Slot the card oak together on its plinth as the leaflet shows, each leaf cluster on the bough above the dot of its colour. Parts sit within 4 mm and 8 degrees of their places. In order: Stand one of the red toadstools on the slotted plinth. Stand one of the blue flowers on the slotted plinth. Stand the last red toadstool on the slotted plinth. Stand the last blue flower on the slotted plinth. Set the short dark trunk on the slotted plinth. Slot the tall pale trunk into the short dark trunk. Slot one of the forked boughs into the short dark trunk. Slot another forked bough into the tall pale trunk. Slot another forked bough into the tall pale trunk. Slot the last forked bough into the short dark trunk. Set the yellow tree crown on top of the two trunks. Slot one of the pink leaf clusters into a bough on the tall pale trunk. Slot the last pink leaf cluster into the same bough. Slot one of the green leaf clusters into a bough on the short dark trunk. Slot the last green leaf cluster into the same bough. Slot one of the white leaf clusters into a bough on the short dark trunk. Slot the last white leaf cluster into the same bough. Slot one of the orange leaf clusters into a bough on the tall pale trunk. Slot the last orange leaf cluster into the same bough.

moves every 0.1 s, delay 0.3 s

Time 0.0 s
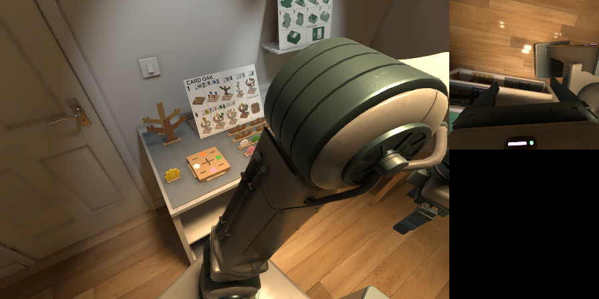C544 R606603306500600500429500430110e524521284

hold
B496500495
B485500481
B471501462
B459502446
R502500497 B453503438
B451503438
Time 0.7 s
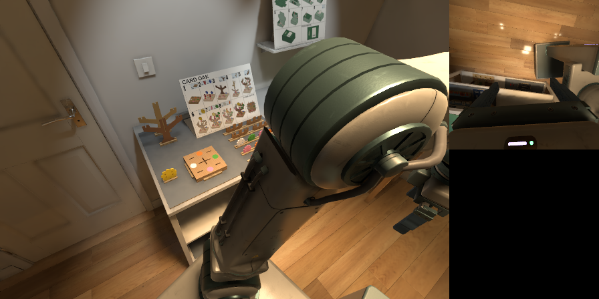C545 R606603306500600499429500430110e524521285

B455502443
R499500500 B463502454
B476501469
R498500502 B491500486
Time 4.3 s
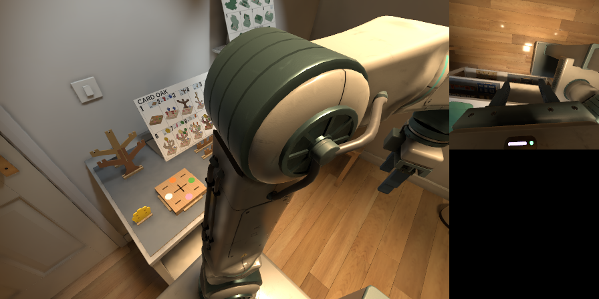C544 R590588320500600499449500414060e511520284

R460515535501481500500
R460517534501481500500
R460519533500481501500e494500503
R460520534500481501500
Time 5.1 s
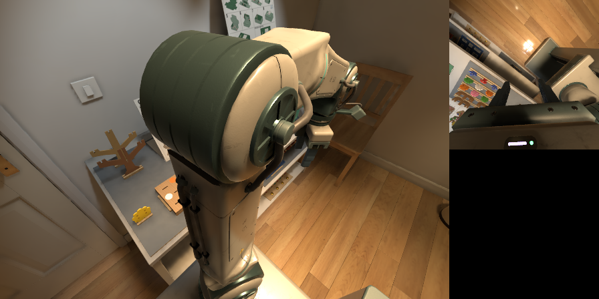C544 R554602350500600499504499400060e501519284

R462524533500481501500
R463525533501481500500
R463526531501481500500
R464527530501481500500e527507528
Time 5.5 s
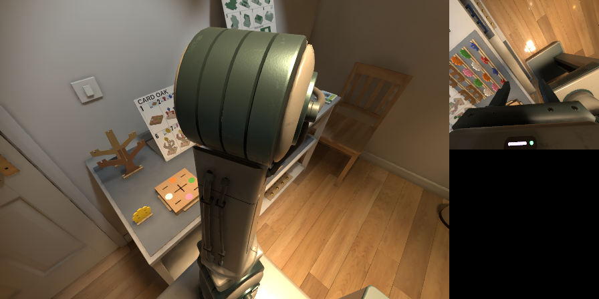C544 R540610362500600499529499404060e506519288

R467531529501482501500e529510532
R471533526501484501500
R477534519500488500500
R485532512500493500500
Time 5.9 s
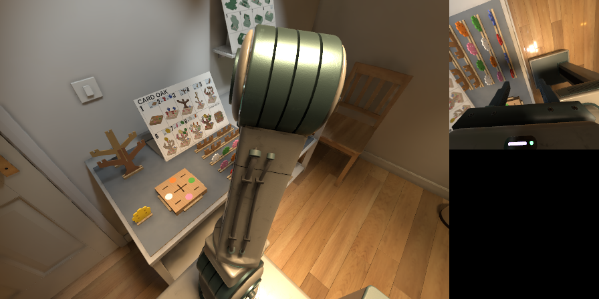C544 R522623378500600500558500419060e516522299

R493526506501497500500
R498518502501498500500
R499509500
R500503500
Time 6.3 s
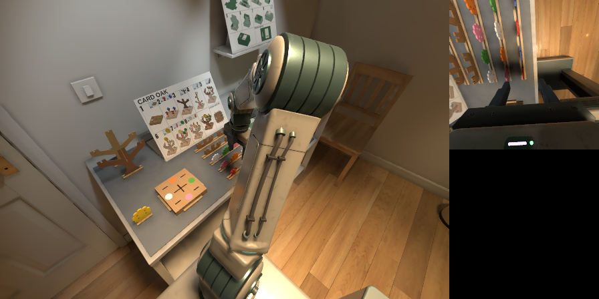C544 R513638385500600499570500429060e525527313

hold
hold
R497507497500501500470
R493516493
R493527494
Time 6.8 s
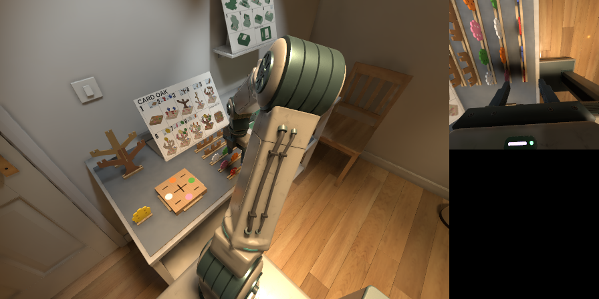C544 R513641385500600500571500430060e526529316

R497534497
R499535499
R500531499
R500523499
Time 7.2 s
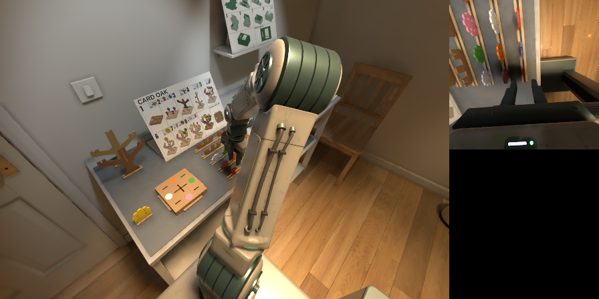C544 R511648383500600500570500429030e527530320

R500515500
R500507500
R500502500
R500500500
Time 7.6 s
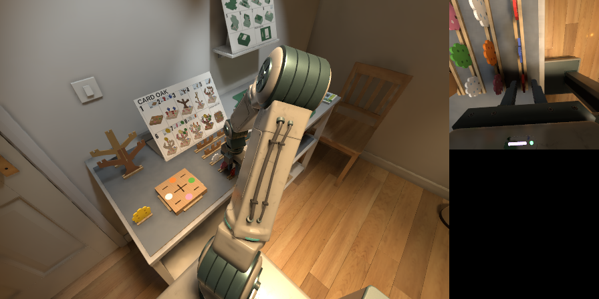C544 R510660383500600500570500429030e529535328

hold
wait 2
R499500501500500500470
hold
hold
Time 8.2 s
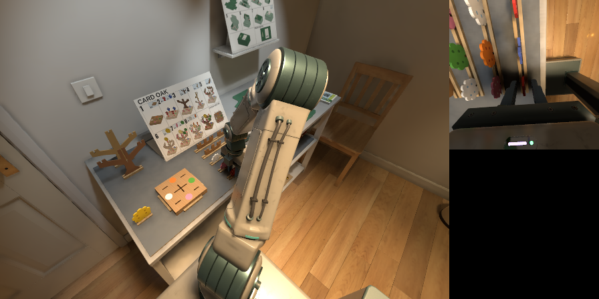C544 R510663383500600500570500429030e529536330

hold
R500498500
R500491500
R498484499
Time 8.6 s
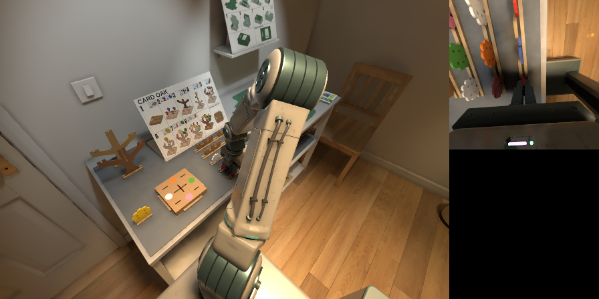C544 R510663383500600500570500429003e529536330

R487479492
R475478484499500500500
R466482477497500498500
R461487475496500496500
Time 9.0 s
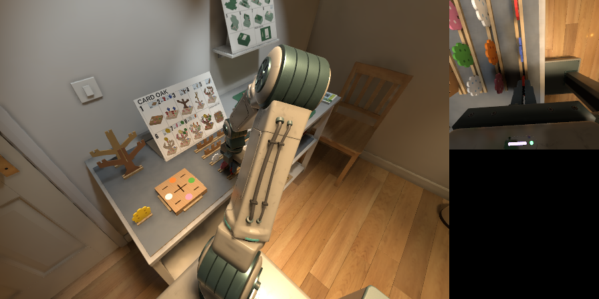C544 R509658383500600500570500429003e528535327

R459491473495500496500
R459492472495500496500
R460494472495500496500e482498498
R459495472495500495500e484500502
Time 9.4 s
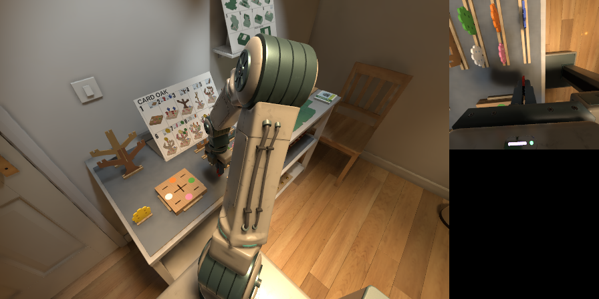C544 R494651373504600497570495429003e519529320

R459497472494500495500
R459498472495500496500
R460501474495500496500
R463504476496500497500
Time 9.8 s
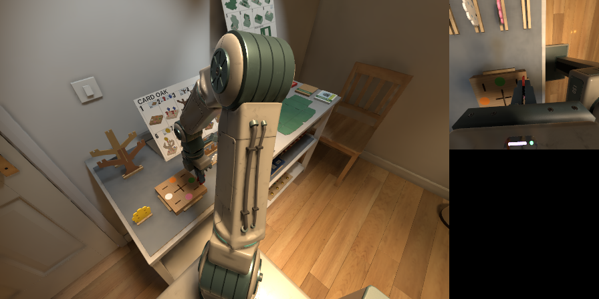C544 R477648360511599490569485430003e510527319

R471510481497500498500
R479514485
R489515492
R496514498
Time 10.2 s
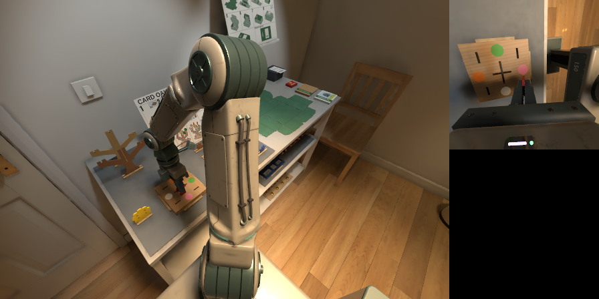C544 R460649349517597484568476431003e502529323

R500508500
R500503500
R500500500
hold
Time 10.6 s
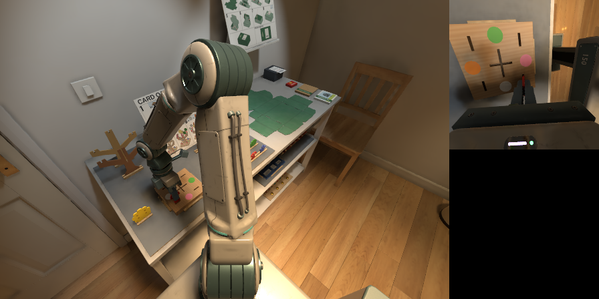C544 R456656346517597483568475431003e498532329

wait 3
R501501500
hold
R501502500
hold
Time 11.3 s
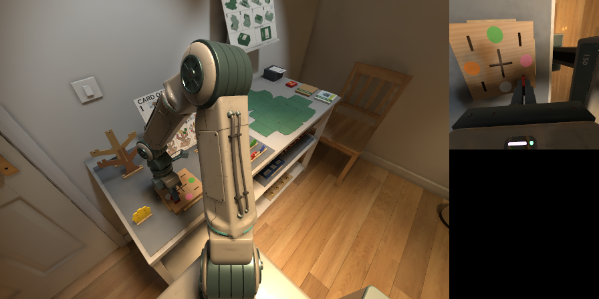C544 R456656346517597483568476431003e498533329

R500501501
R499500501
R499500501501500501500
R500501500503500503500
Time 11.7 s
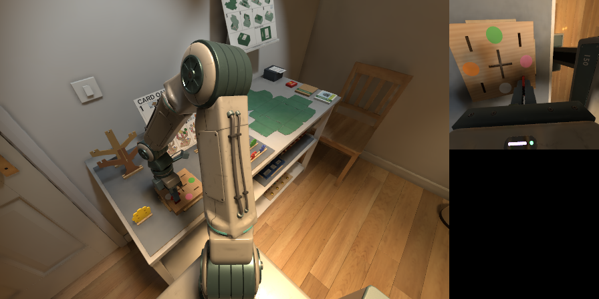C544 R456657346517597483568476431003e498533330

R501501499505500505500
R501502499506500506500
R501502499507500506500
R502502498508500507500
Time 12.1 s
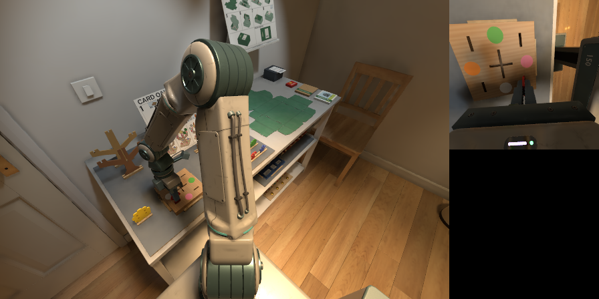C544 R456657347514598486569480430003e498532329

R502503499507500506500
R501505499505500505500
R501505499503500503500
R501504499
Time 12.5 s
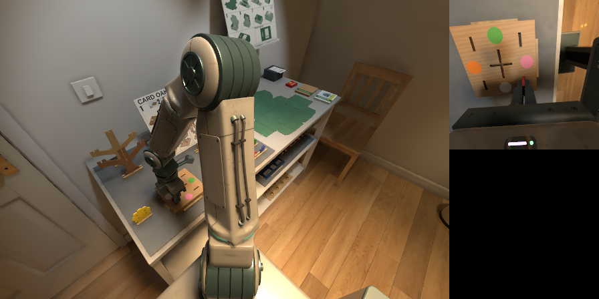C544 R457658346504600496570494429003e499529322

R500503499
hold
hold
R500500500500500500523
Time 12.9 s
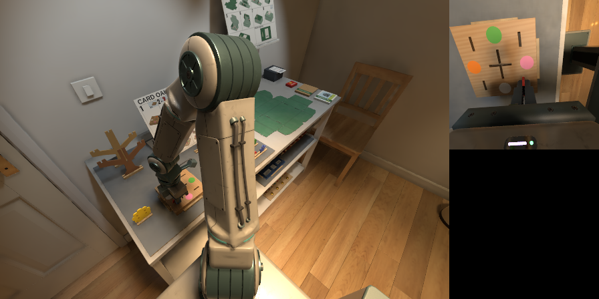C544 R457660346501600500571500429003e499528320

hold
hold
hold
R500499500
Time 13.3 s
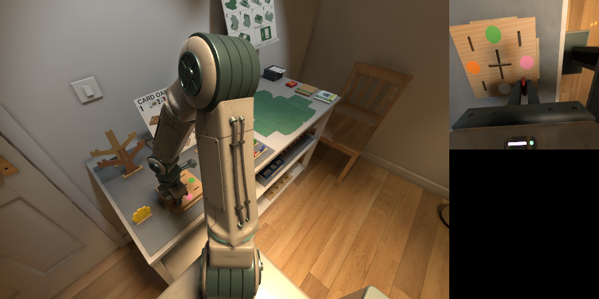C544 R457660345501600500570500429025e499528321

R500492500
R501482501
R507474506
R516471512500500500504
R527477520
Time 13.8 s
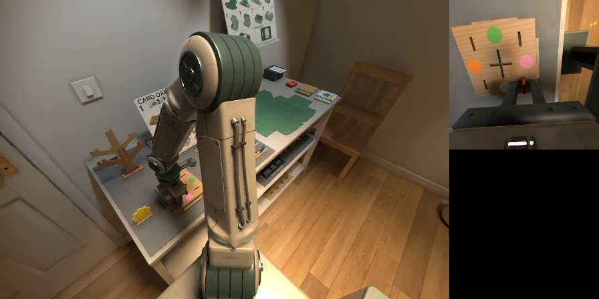C544 R457659345501600500571499429026e500527319

R536486527
R540493530
R541497531
R542499531e521505511
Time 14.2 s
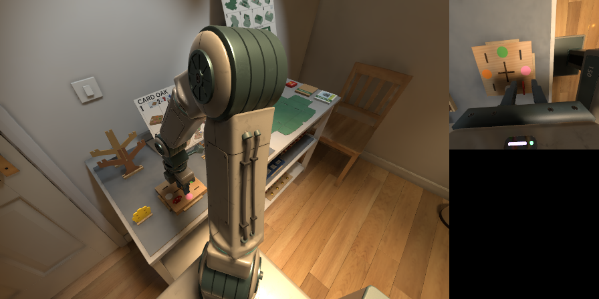C544 R463648351501600500570500429030e505523309

R542500532
R542501531
R541501530
R541502531
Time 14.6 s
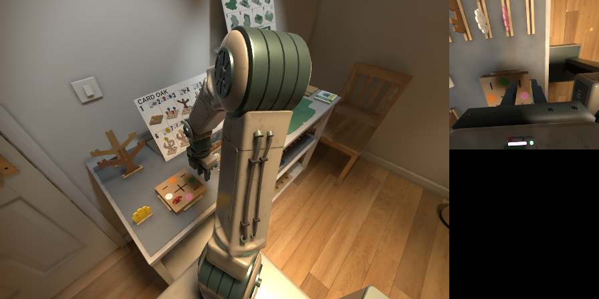C544 R481646364500600500570499429030e512524311

R541503531
R541505531
R541507530
R538512528
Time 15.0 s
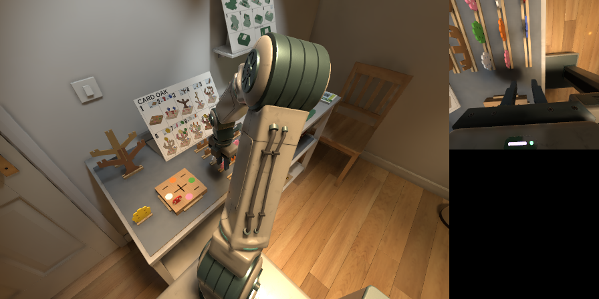C544 R501646379500600499570499429030e521528317

R534517525
R522523517
R509528507
R500525501
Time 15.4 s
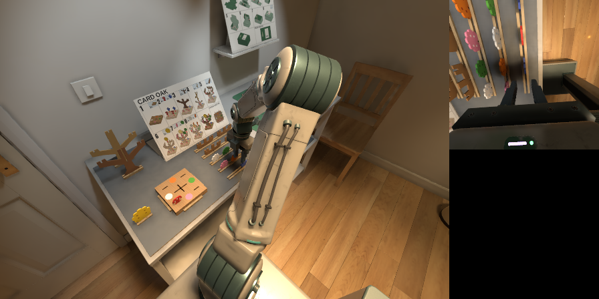C544 R518650392500600499570499429030e531534325

R499518499
R499509500
hold
R500500500
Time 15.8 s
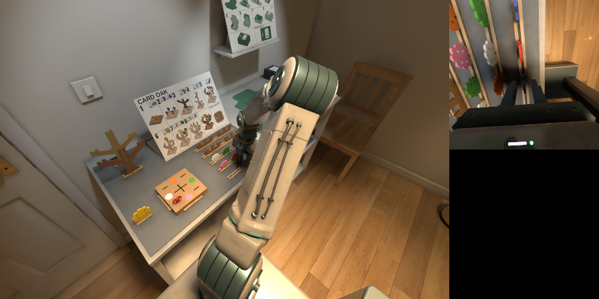C544 R522661395501600500570499429030e536541333

hold
R500500499500500500470
hold
R500500500
hold
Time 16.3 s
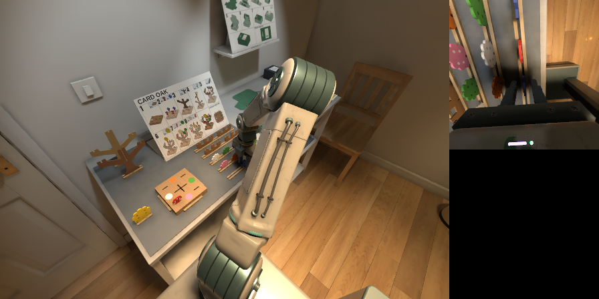C544 R522663395501600500570499429030e536542334

hold
R500493500
R499484499
R490476496
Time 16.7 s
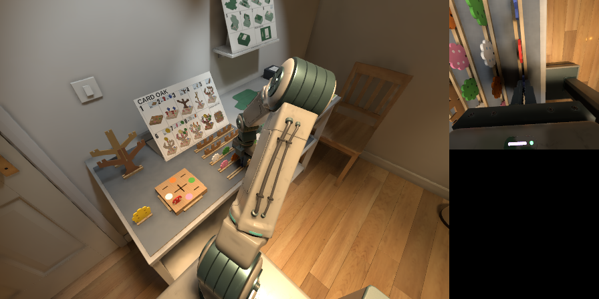C544 R522663395501600500570499429003e536542334

R478472492499500499500
R466476487498500498500
R458483483497500498500
R454490482496499497500e479492497
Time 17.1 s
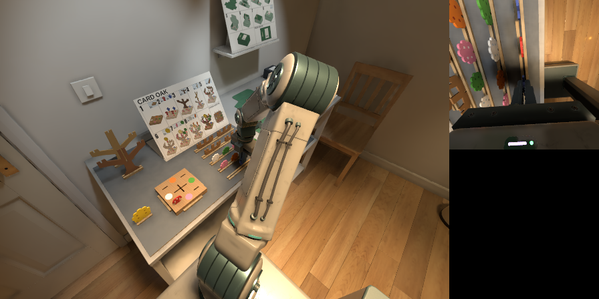C544 R519655394501600500570499429003e534539330

R453493482496500497500
R453495482497500497500
R453497481497500497500
R453498481497500498500
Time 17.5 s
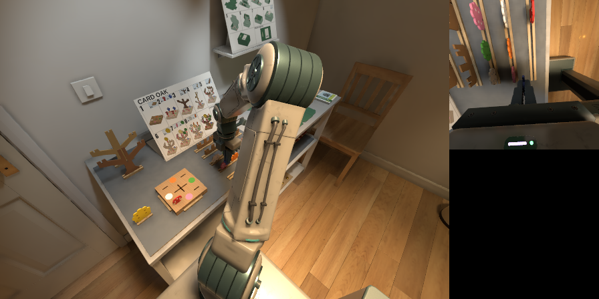C544 R501648387505600496571493429003e524533327

R453498482497500498500
R453499481496500497500
R452500481496500497500
R453502482497500497500
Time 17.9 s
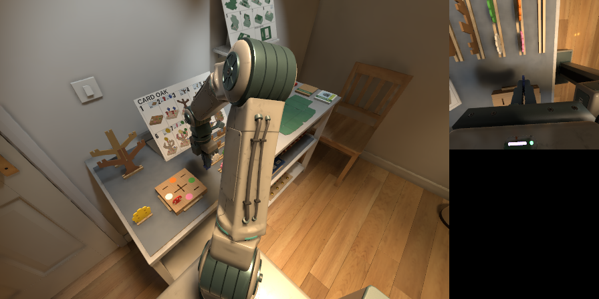C544 R483647380509599492570488430003e514532327

R453503481497500498500
R455504482497500498500
R457506484497500498500
R464510486498500498500
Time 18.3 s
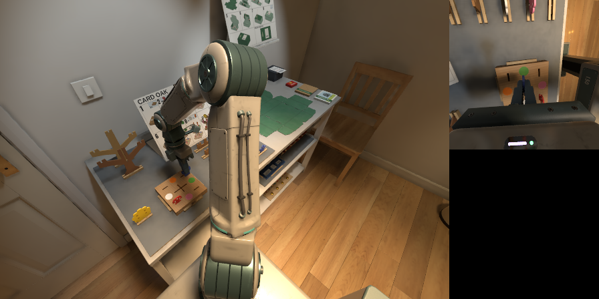C544 R463647371514598487569481430003e504534331

R473514489
R484515494e490511513
R494514497
R499509500
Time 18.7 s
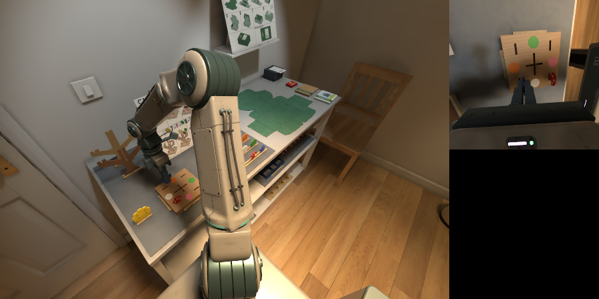C544 R445650364517597484568476431003e494538337

hold
R500500500
hold
hold
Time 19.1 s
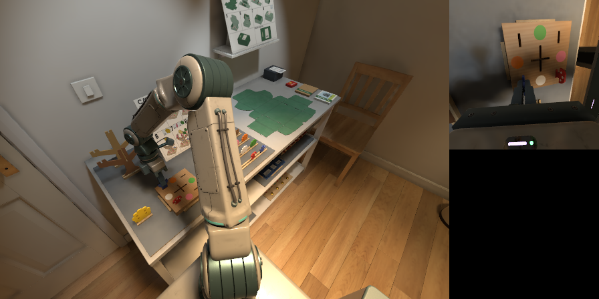C544 R440656362517597483568476431003e491542341

hold
R500501500499500499500
hold
R500502500
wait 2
R499500501501500501500
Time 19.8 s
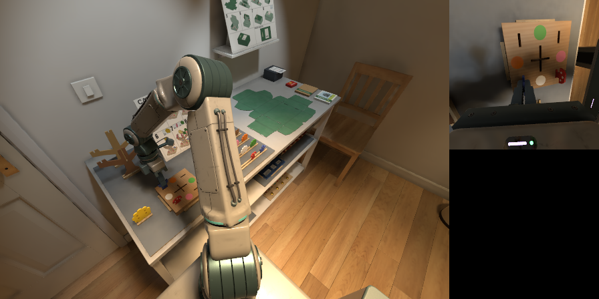C544 R440656362518597483568475431003e490542342

hold
R500501500503500503500
R501501499505500506500
R501502499507500507500
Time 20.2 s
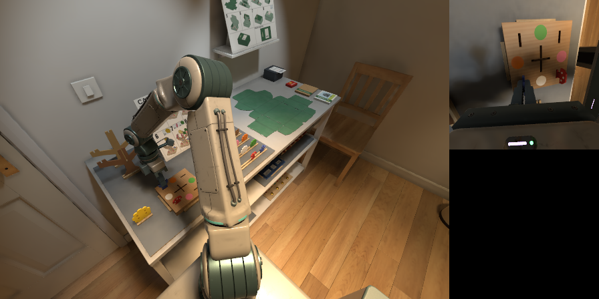C544 R440657362518597483568476431003e490542342

R502503499507500507500
R502503499507500506500
R502503499506500506500
R502505499505500505500
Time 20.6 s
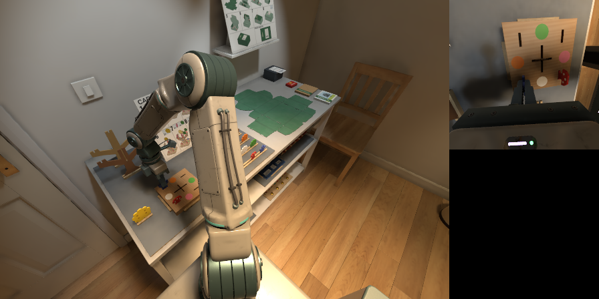C544 R440657362512599488570483430003e492539339

R501505499
R501504499501500500500
hold
R500501500
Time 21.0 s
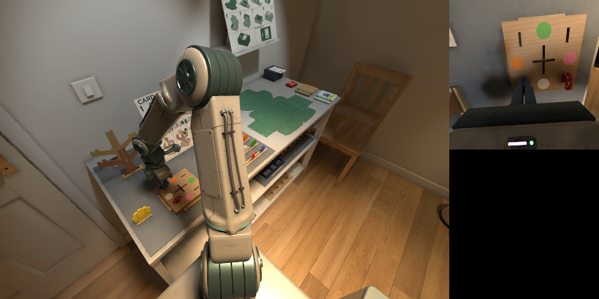C544 R441659362501600499571498429003e494536334

hold
hold
R500500500500500500523
hold
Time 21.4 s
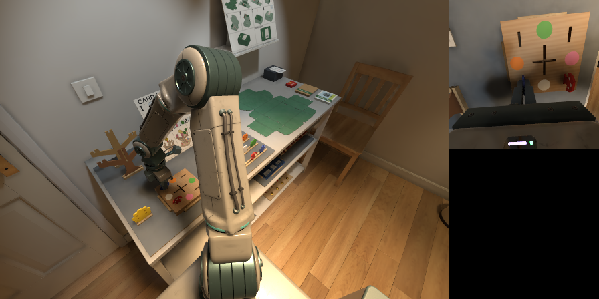C544 R441660361501600500571499429003e494536334

hold
hold
R500494500
R500484500
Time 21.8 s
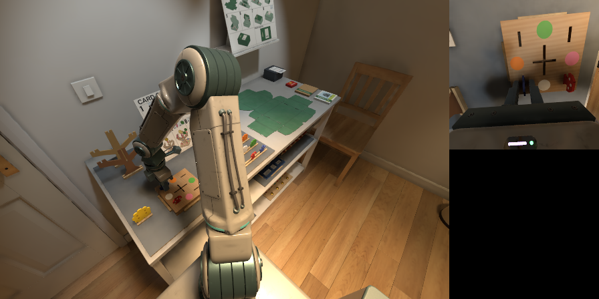C544 R441660361501600500571499429021e494536334

R506475503
R517469508
R530473514500500500504
R542483520
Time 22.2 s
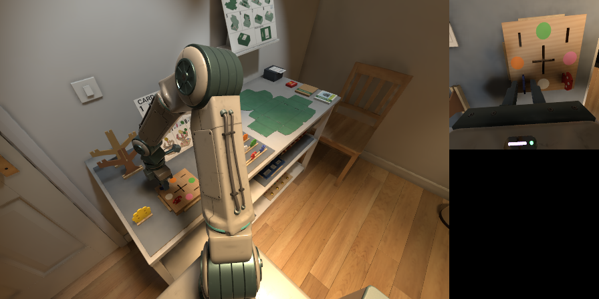C544 R441657361501600500571499429026e495535332

R548493523
R550497524
R550499524
R550500524
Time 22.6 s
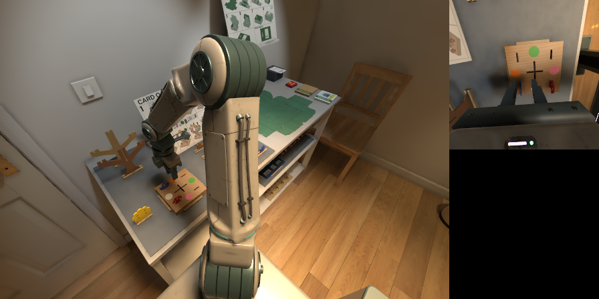C544 R453646367501600500571499429030e503529324

R550502524500500500500
R550502525e525506504
R550502525e526508506
R550503524
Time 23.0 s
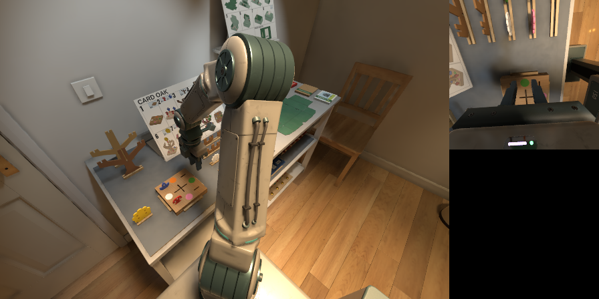C544 R475645378501600500571499429030e513529323

R550504524
R550504524
R550505524
R550507524501500500500
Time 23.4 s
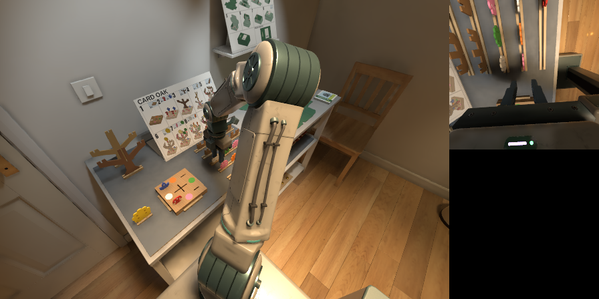C544 R496646389500600499571499429030e524532326

R548509523
R547512522
R537518518
R521526510
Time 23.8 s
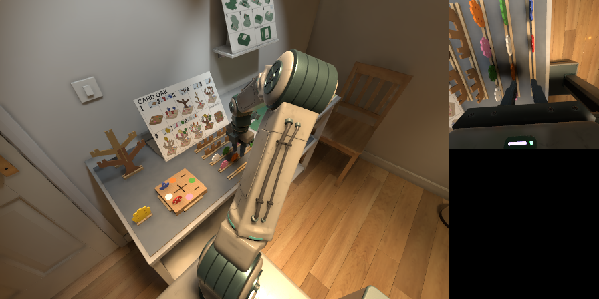C544 R515648398500600499571499429030e534538330

R508527504
R501521501
R500513500
hold
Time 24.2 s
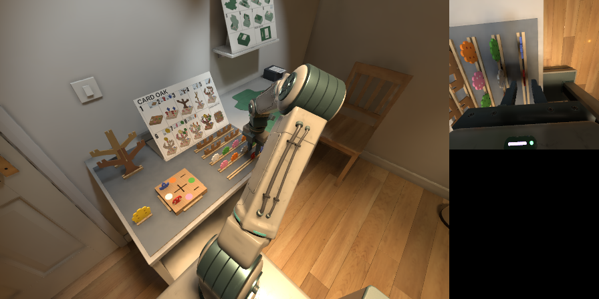C544 R533655406500600500571500429030e542546335

R500501500
hold
hold
R499500500500500500470
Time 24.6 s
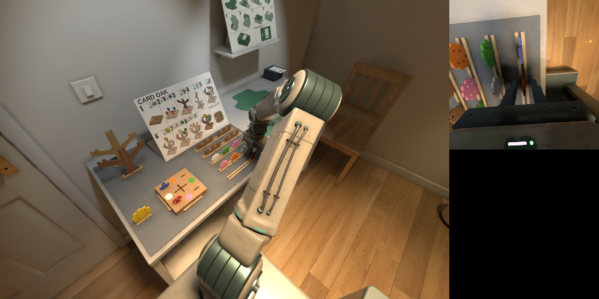C544 R534663407500600500571500429030e543549338

hold
hold
hold
R500495500
